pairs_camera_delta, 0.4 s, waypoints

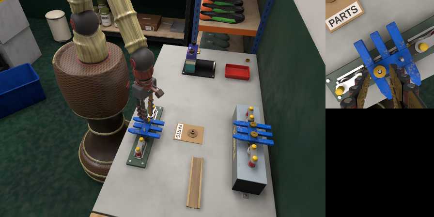R -69 23 974, 1 70 72, -63 56 -54, 34. Base. Camera 1623, 0 -70 -72

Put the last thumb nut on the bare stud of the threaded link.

position x=-1 y=+1 z=+0 | base forward=+3 left=+34 turn_left=+0.0
